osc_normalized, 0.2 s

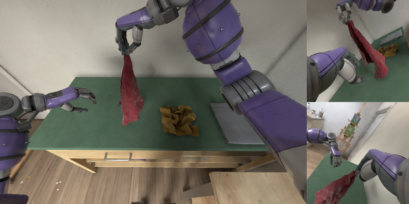R 464 88 539, 7 28 -96, 26 92 29, 0, tips 14 46 121, 16 58 125, 4 50 122, -13 51 122. L 406 280 334, 30 -38 -88, -54 69 -48, 36, tips 15 -21 124, 21 -72 125, 4 -72 126, -13 -72 122. Base. Head 0 49. Camera 90 0 718, 66 0 -75, 0 -100 0

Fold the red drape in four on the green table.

[0.000, 0.000, 0.000, 0.000, 0.000, 0.000, 1.00, 0.000, 0.000, 0.000, 0.000, 0.000, 0.000, 0.000, 0.000, 0.000, 0.000, 0.000, 0.000, 0.000, 0.000, 0.000, 0.000, 0.000, 0.000, 0.25, 0.000, 0.000, 0.000, 0.000, 0.000, 0.000, 0.000, 0.000, 0.000, 0.000, 0.000, 0.000, 0.000, 0.000, 0.000, 0.000, 0.000]
